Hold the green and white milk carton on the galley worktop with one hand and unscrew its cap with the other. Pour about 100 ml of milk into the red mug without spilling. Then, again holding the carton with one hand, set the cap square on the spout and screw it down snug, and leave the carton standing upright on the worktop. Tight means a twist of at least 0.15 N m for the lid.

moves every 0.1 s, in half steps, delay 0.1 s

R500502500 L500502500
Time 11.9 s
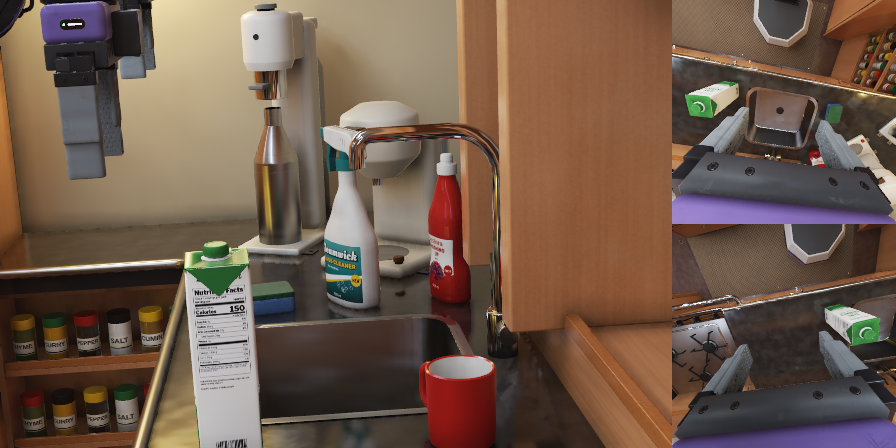C513 R448539479500600500495500600094e378522450 L439531589500600500495500600094e380507641

R503504500497496497500 L500504497500506500500
R510508499495488494500 L500506494500514500460
R524516501487474488500 L504512489500530500460
R540524500480458480500 L506516482500548500488
R559532502473444471500 L509520474500566500500e536522496
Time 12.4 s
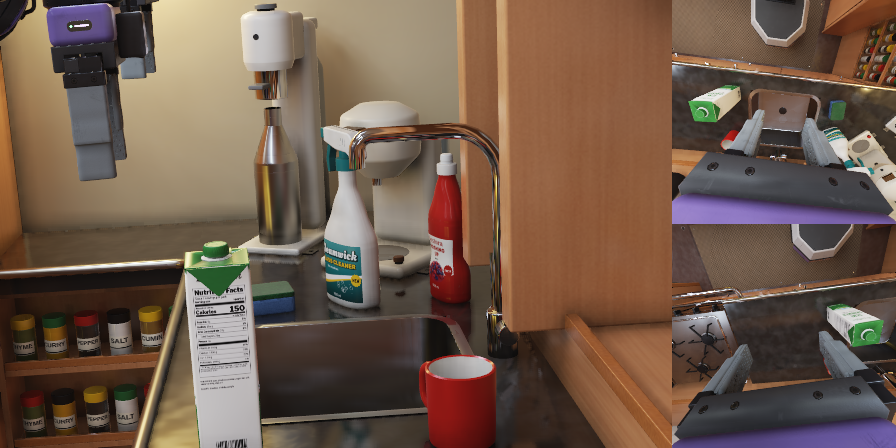C513 R450540479505600496487505599094e379522449 L440532588500600500505500600053e381507641

R576538504467430465500 L511524467500582500500e545528494
R590542510464422460500 L513526463500592500500e549534490
R599544515464416457500 L512526461500596500500e551536486
R605544521465414456500 L512526461500598500500e548538483
R609544526468414453500 L512526461500598500500e549538480
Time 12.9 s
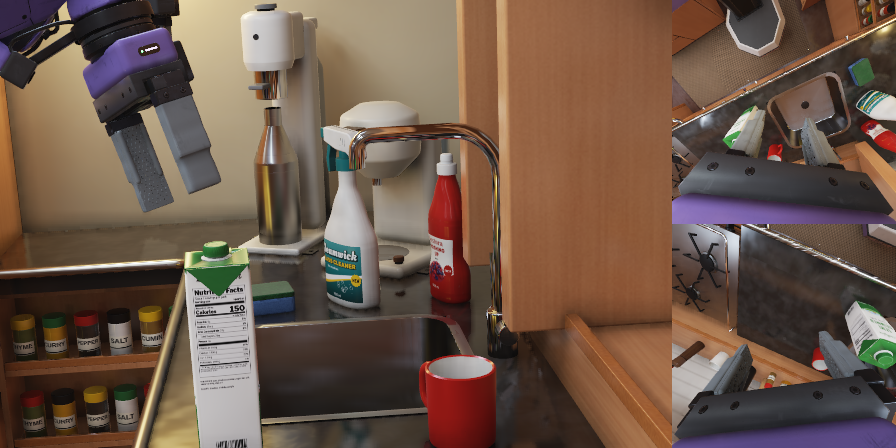C513 R465547480531594483449531580094e382527447 L442536582500600500555500584052e390513640

R608546532470414452500 L512528461500598500500e540532476
R608546537471414451500 L513528460500598500500e532526473
R603546544472416448500 L513528460500598500500e525520471
R597546546472416445500 L513528460500598500500e521516469
R587548547474418441500 L512528461500598500500e521516469
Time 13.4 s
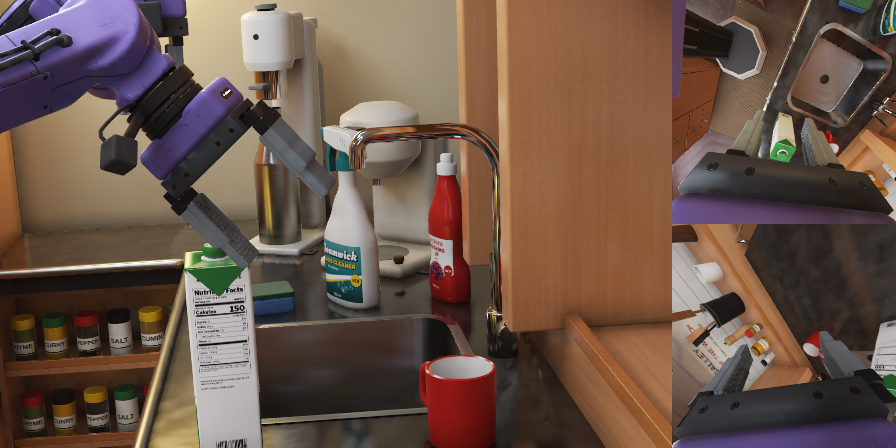C513 R489557488569572497431568526094e385538442 L445541573500600500597500522052e398520635

R577548545474420438500 L512528461500598500500e518516469
R563546544474422435500 L512528461500598500500e521520469
R550544541473426434500 L510526460499598498500e520520468
R531538534477434438500 L510524465499588498500e518520472
R516530525480448449500 L508520472499572498500e511512475
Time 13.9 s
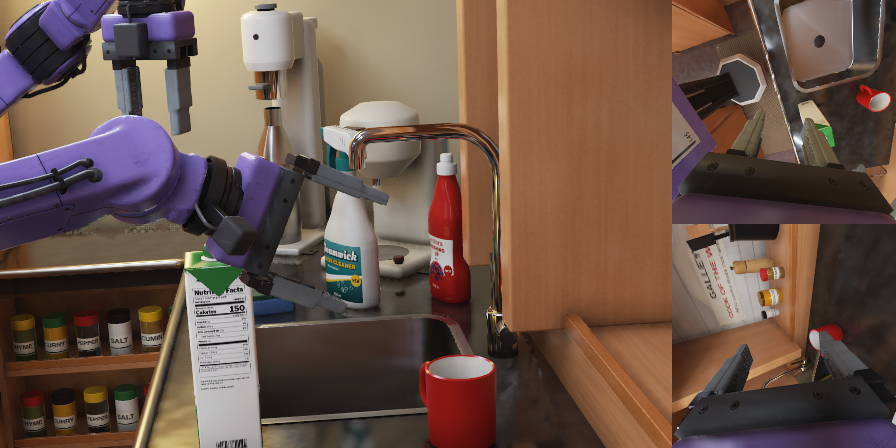C513 R502565496586544527460590483094e385551437 L447546566500600500592500461052e403524629

R506522519484460456500 L506516479500558500500e508508478
R501520517486466462500 L504514481500548500500e506508479
R497520515487468463500 L506514482500546500500e504506481
R493518514487470466500 L506514482500544500500e503506482
R490518513486472465500 L506514482500544500500e504506483
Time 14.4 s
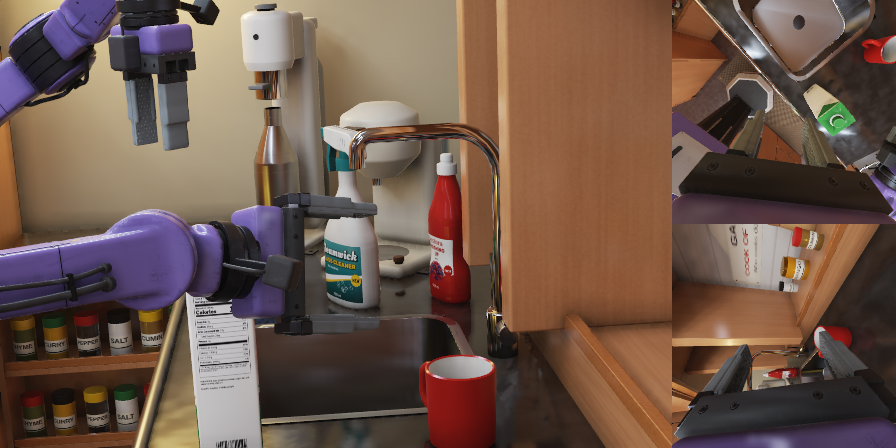C513 R504570501583520552501593464094e384558435 L449549560500600500564500423052e405527625

R486516512486474465500 L506514482500544500500e504506483
R483516511487472463500 L504514483500544500500e504506483
R476518515484468459500 L504516481500550500500e504508481
R467522517483462452500 L506516476499560498500e503508476
R457524518479456444500 L508518472499570498500
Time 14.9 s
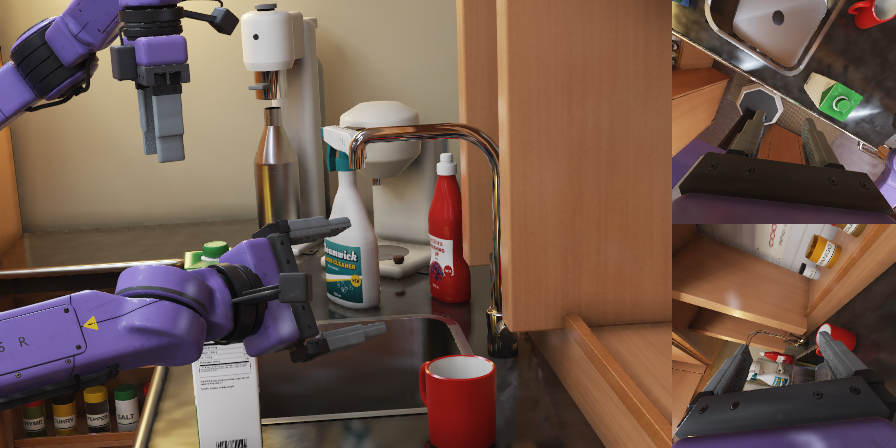C513 R501574504574507566531585457094e383574435 L450552556500600500536500407052e406529621

R442528521477448436500 L511522467500580500500e507518465
R428532524473442428500 L512526464500588500500e509520461
R417536529474438425500 L512526461500594500500e506518458
R410540529475434424500e518530519 L512528461500598500500e504516458
R402542530475432427500e527510519 L513526463500598500500e498516457
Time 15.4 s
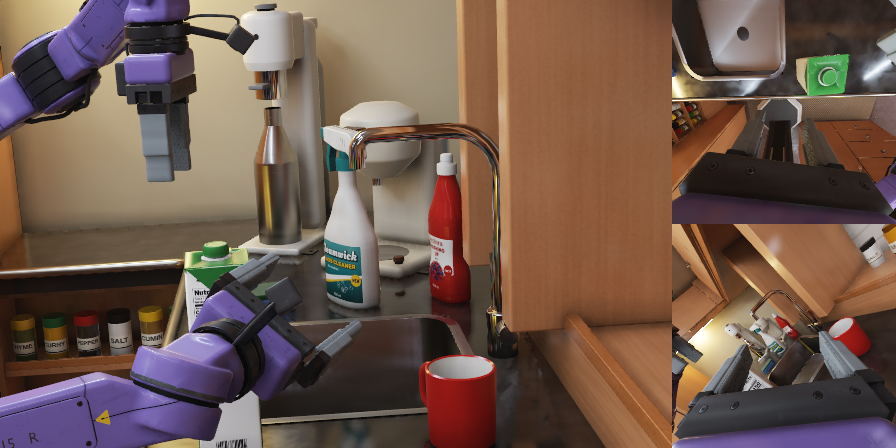C513 R488580508545493589578552465094e383589437 L452556549500600500477500403052e408533615

R403544527477430430500e534496518 L512526464500596500500e498514457
R410540524480436439500 L511524467499586498500e500516460
R422536519483442449500 L510520471499574498500e497512466
R440530516486456462500e527488514 L506516479499556498500e498508476
R459522511491468474500e522482508 L504512486500538500500e496502480
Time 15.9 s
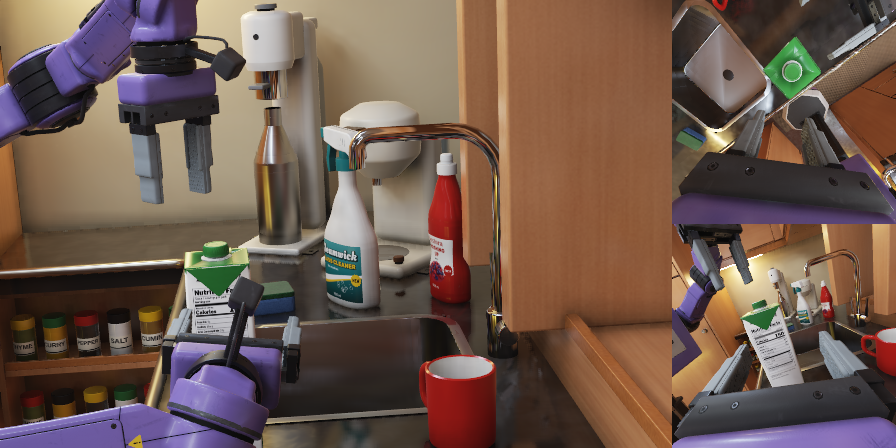C513 R470588513500496600600509501094e388590441 L455560542500600500425500434052e408536606

R477514507493482485500 L502508493500520500500
hold
hold
hold
hold
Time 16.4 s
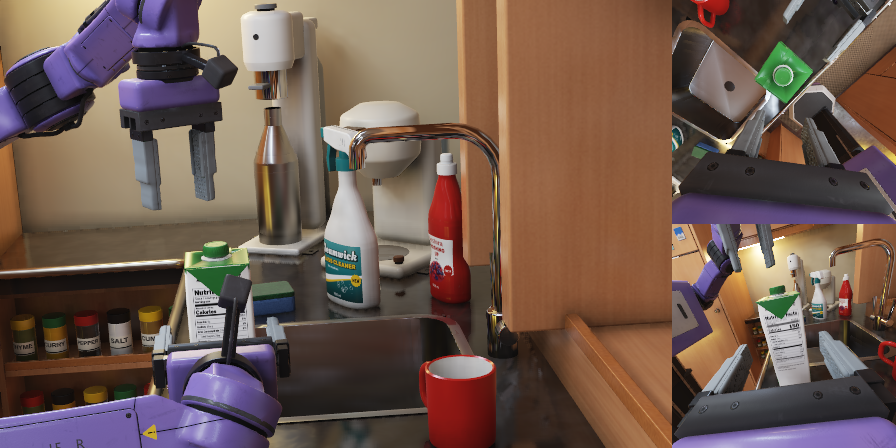C513 R466589514489500599599500511094e390588442 L455561541500600500417500444052e408537604

L498502501
hold
R498504501
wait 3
R498502520
R498504541
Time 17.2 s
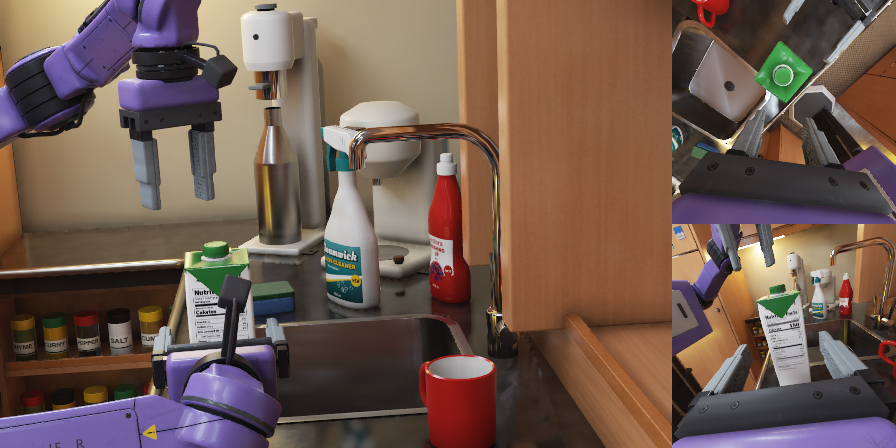C513 R466590514489500599599500511094e390588442 L455561541500600500417500444052e408537604

R495504572500502500500
R494506592
R490504597
R491504591
R493504572500502500500
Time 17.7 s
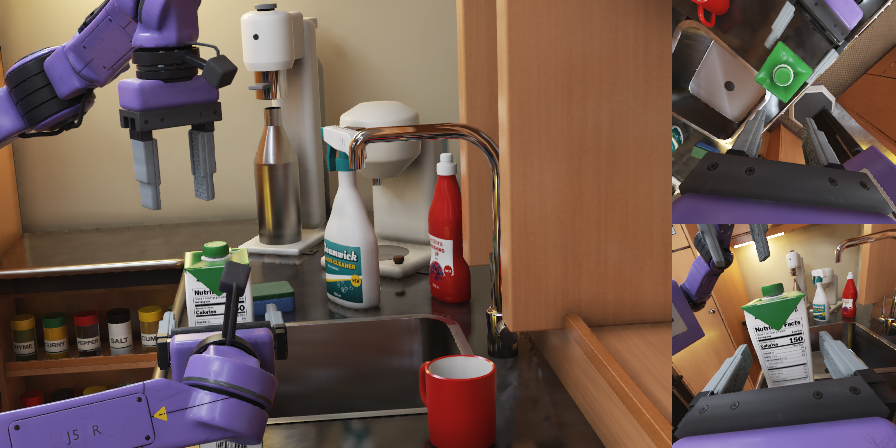C513 R465590529489500599599500511094e392590444 L455561541500600500417500444052e408537604

R494502552
R496502529
hold
hold
hold
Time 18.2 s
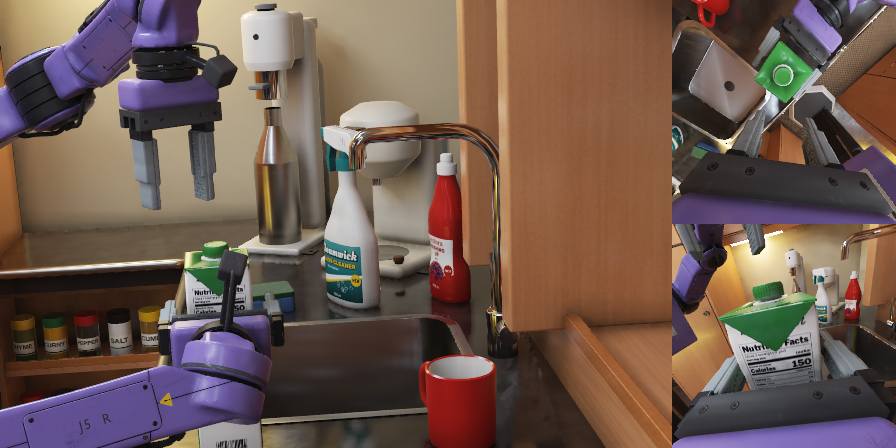C513 R464590538490500600600500510094e394592446 L455561541500600500417500444052e408537604

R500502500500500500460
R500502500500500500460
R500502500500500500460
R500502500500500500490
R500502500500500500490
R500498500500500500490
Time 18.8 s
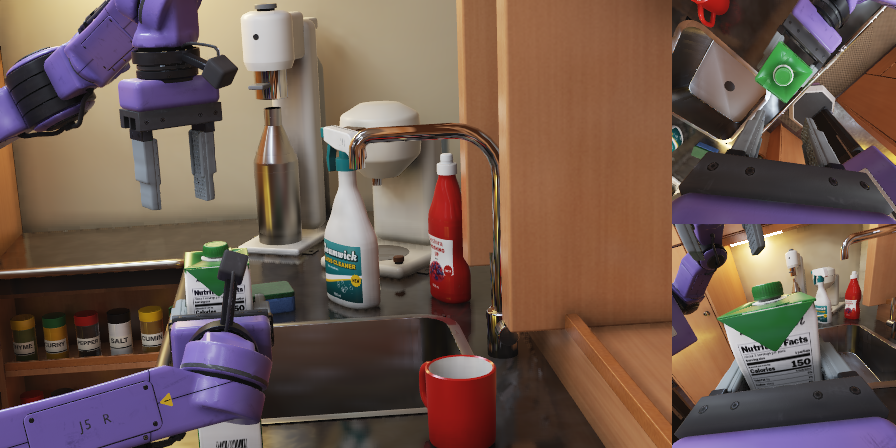C513 R464590538490500600600500510072e394592446 L455561541500600500417500444052e408537604

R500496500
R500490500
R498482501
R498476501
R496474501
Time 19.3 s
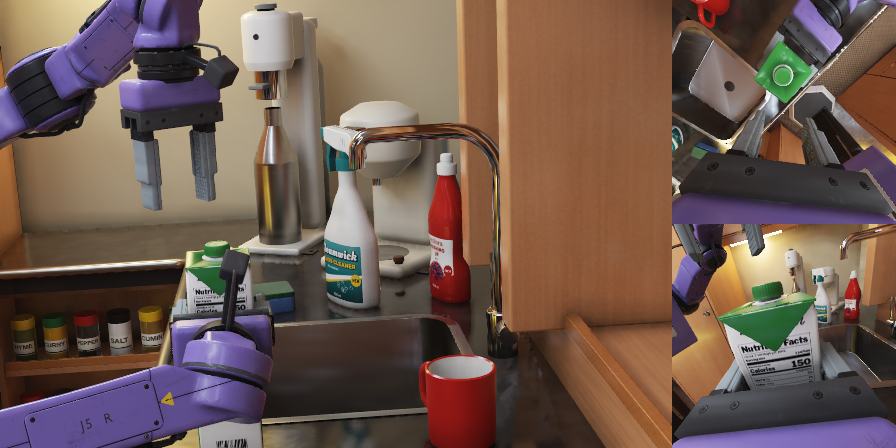C513 R465590538490500600600501510072e394592446 L455562541500600500417500444052e408537604

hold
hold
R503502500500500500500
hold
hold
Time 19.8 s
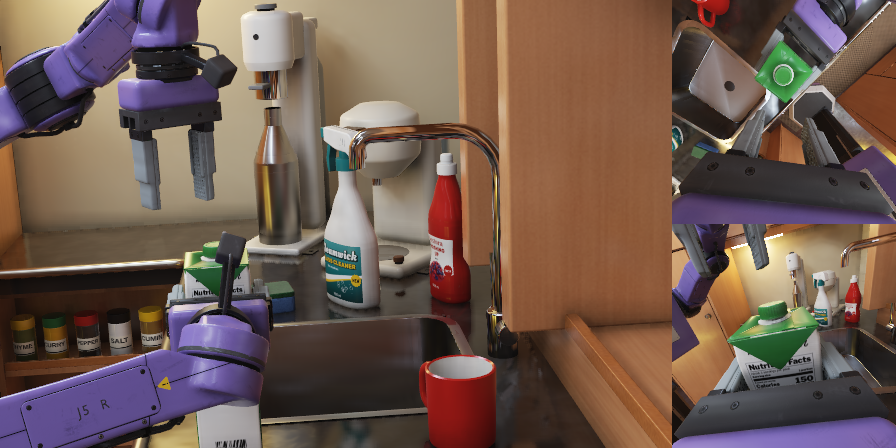C513 R464586538490500600600500510074e394591446 L455561541500600500417500444052e408537604

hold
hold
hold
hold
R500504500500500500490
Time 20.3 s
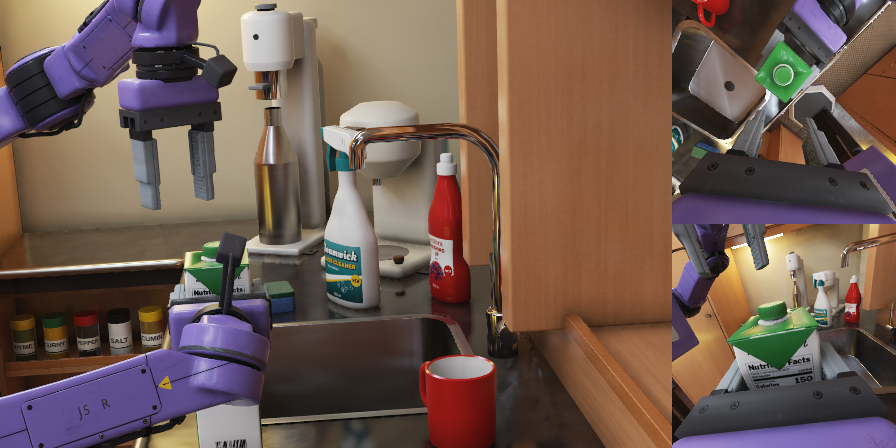C513 R464586538490500600600500510071e395591446 L455561541500600500417500444052e408537604

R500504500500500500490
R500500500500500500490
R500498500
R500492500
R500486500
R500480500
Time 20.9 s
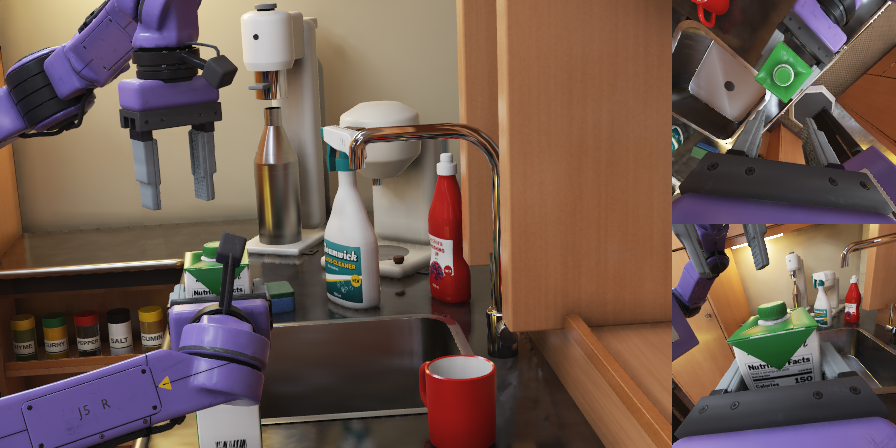C513 R464586538490500600600500510072e395591446 L455561541500600500417500444052e408537604

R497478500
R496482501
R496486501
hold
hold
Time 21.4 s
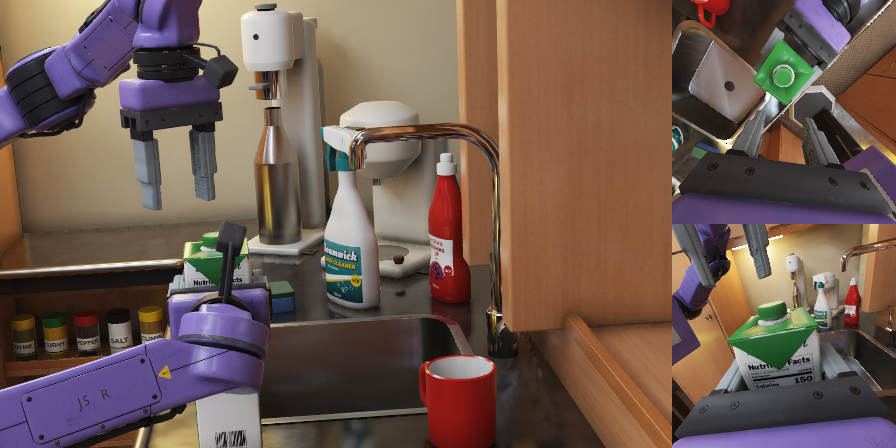C513 R464583538490500600600500510072e395590446 L455561541500600500417500444052e408537604

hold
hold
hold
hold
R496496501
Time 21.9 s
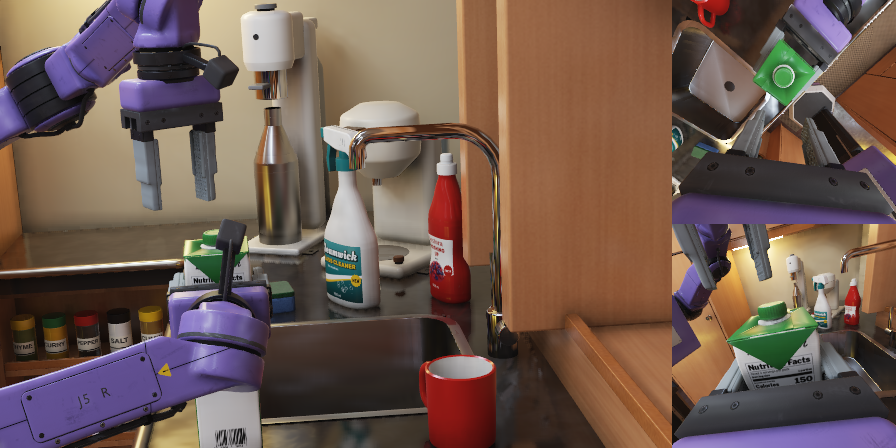C513 R465583538490500600600500510072e395590446 L455561541500600500417500444052e408537604

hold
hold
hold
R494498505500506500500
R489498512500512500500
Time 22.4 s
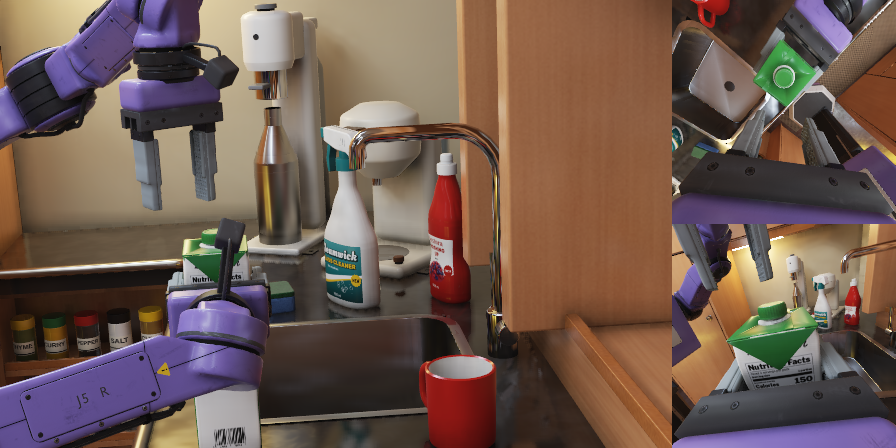C513 R464583538490500600600500510072e395589446 L455561541500600500417500444052e408537604

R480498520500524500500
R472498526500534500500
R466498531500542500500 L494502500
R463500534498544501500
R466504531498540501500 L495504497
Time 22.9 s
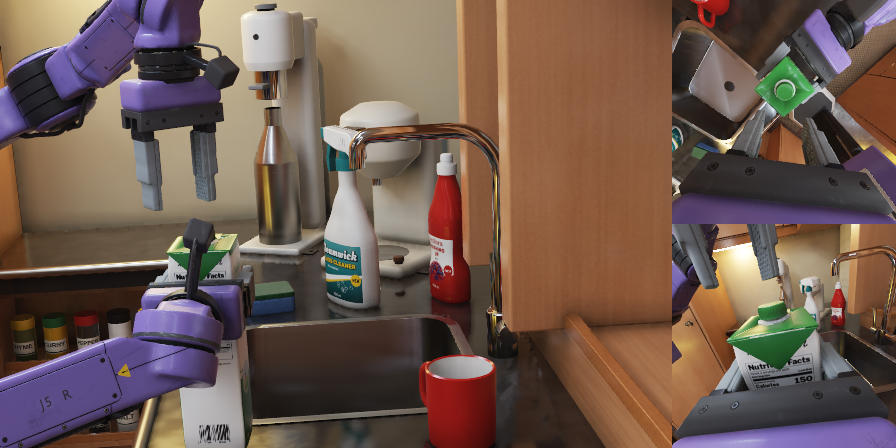C513 R461583542507500600600500493072e387589440 L455562541500600500417500444052e408537604

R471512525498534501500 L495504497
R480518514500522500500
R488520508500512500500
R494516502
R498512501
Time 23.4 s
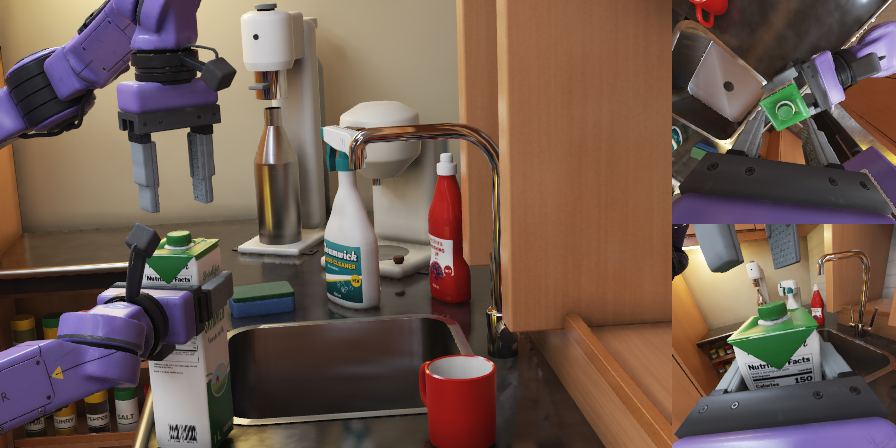C513 R456585546529500596596500471072e379588436 L455562540500600500417500444052e408537604

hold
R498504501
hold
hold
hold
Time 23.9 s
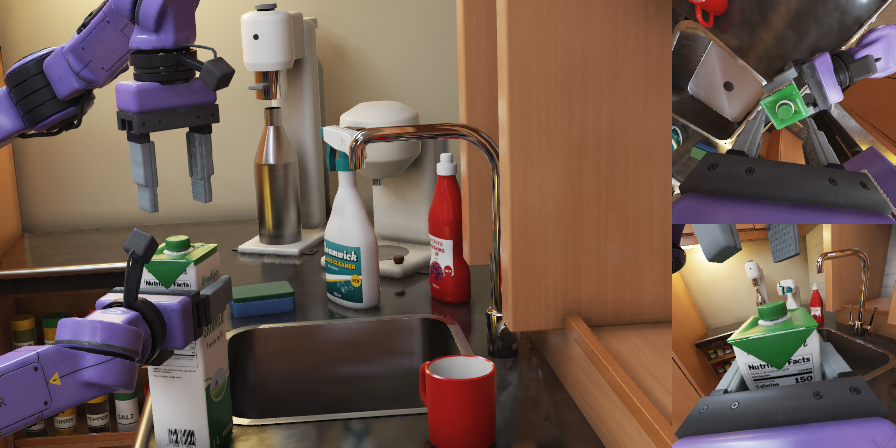C513 R456586546529500596596500471072e379589436 L454562540500600500417500444052e408537604

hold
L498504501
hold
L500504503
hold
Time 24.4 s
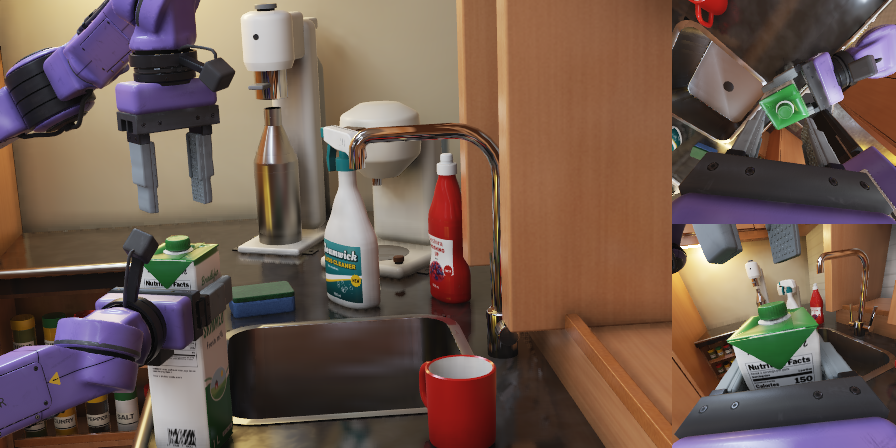C513 R456586546529500596596500471072e379589436 L454562540500600500417500444052e408537604

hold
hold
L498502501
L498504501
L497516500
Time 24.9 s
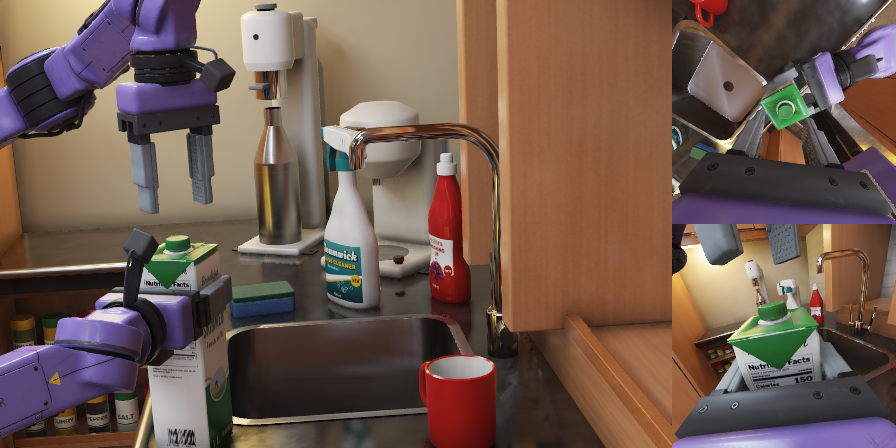C513 R456586546529500596596500471072e379589436 L454562540500600500417500444052e408537604

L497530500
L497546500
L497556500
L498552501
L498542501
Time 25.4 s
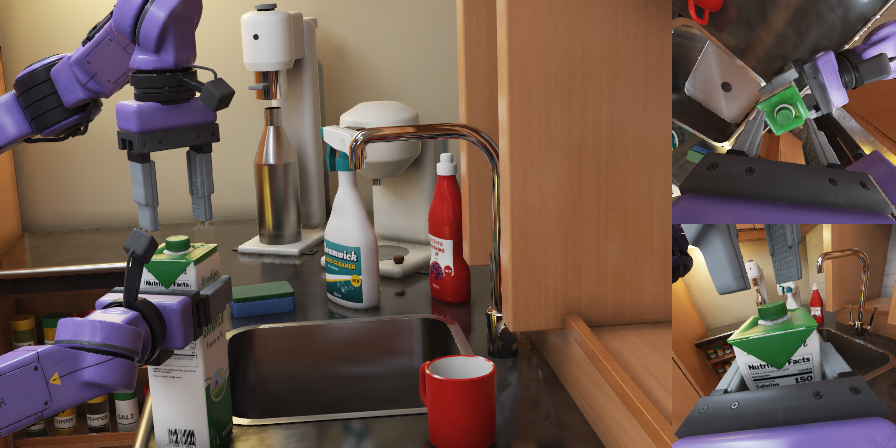C513 R456586546529500596596500471072e379589436 L454568540500600500417500444052e410540607

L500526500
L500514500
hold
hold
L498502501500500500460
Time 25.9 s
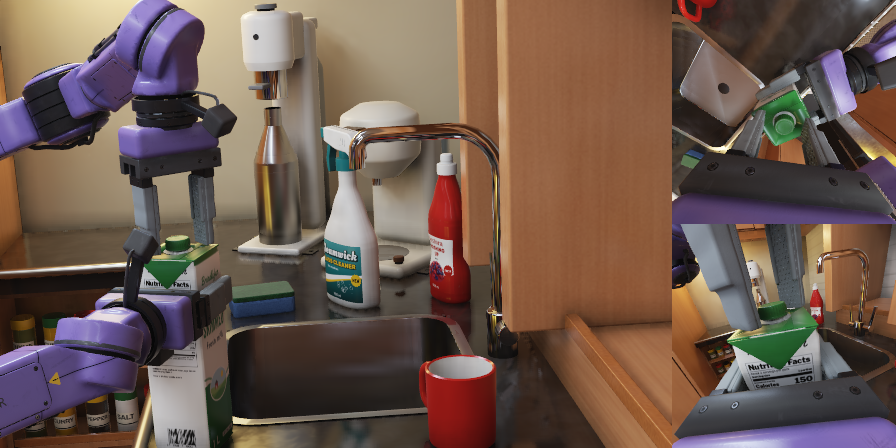C513 R456586546529500596596500471072e379589436 L454573540500600500417500444052e412542609

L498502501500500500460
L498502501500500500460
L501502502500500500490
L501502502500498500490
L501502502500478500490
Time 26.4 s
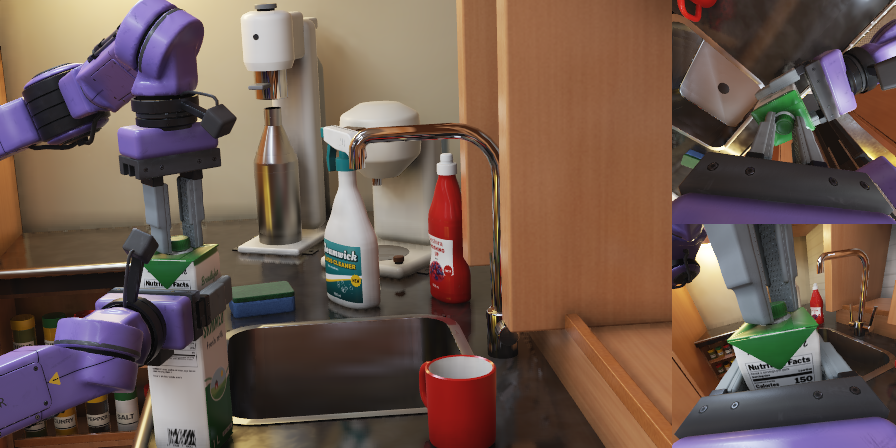C513 R456586546529500596596500471072e379589436 L454573540500600500417500444026e412542609

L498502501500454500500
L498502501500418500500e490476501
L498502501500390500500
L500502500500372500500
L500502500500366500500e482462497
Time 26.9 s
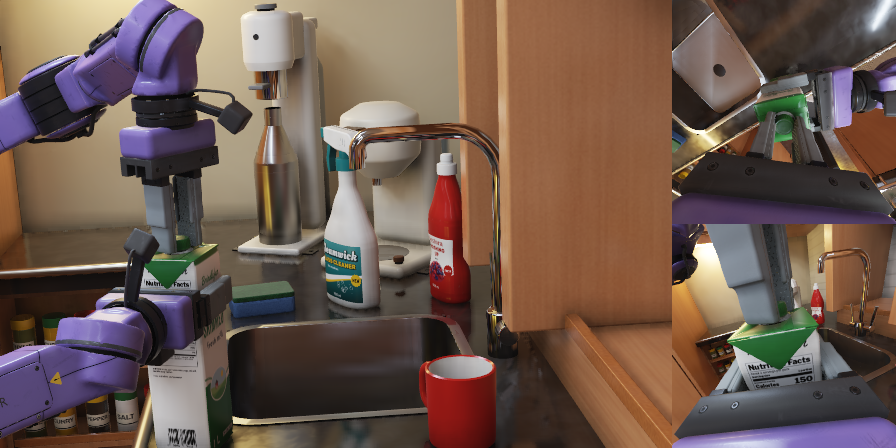C513 R456586546529500596596500471072e379589436 L454573540500600500443500418026e410539609

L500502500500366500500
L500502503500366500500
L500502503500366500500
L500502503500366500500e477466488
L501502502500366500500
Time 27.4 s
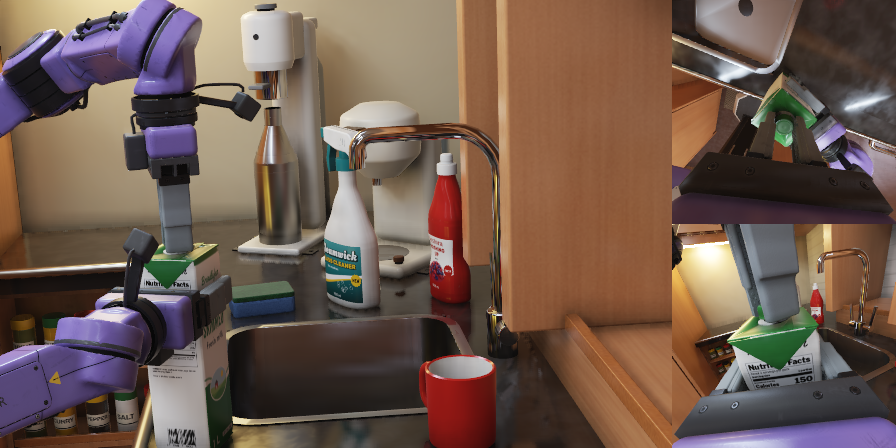C513 R456586546529500596596500471072e379589436 L454573540500600500533500406026e406531608

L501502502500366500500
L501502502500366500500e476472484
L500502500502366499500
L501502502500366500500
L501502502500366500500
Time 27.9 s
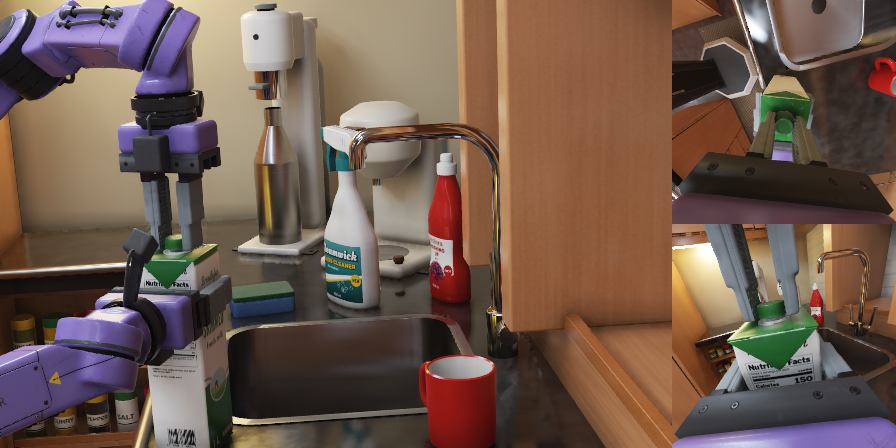C513 R456586546529500596596500471072e379589436 L454573540500600499593500463026e402526605

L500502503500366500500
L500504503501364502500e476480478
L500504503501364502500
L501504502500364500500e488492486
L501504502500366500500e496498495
